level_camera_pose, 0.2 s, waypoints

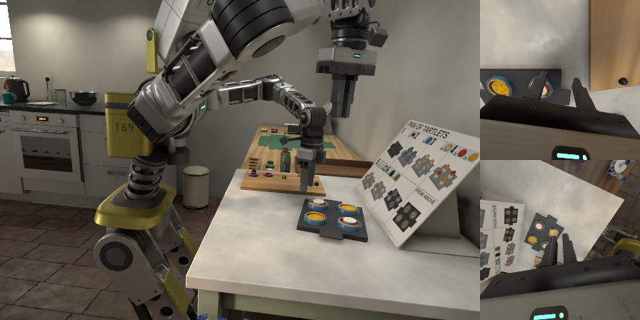R 207 49 623, 0 100 0, -90 0 -44, 12. L 223 301 897, 0 100 0, 51 0 86, 50. Base. Camera 362, 1 25 97, 100 -5 0
R552512406500600500410500456012 L556575474500600500551500586050 B500500500

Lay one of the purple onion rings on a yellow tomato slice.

L551575485500600500551500586050
